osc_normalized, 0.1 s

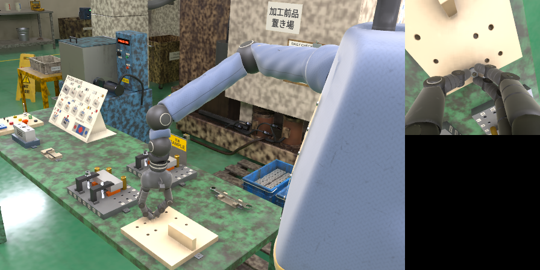R 692 -245 23, 7 7 -100, 76 64 10, 4, tips 0 -14 176, 15 13 178, -15 12 178. Base. Camera 49 773 825, 38 -84 -38, -90 -42 4

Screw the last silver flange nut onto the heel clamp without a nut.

[0.002, -0.003, 0.022, 0.000, 0.000, 0.000, 1.00, 0.000, 0.000, 0.000, 0.000, 0.000, 0.000, 0.000, 0.000, 0.000, 0.000, 0.000, 0.000]
